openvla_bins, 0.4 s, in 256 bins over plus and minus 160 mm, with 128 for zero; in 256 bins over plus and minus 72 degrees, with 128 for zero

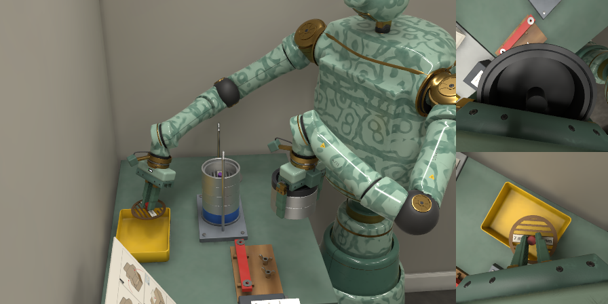R -229 150 1581, -25 94 24, -74 -35 58, 16. L 173 126 1346, -3 84 54, 78 -31 54, 109. Base. Camera 1043, 1 -86 -52

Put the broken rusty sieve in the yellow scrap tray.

121 142 133 128 125 126 1 128 128 128 128 128 128 232 128 128 128
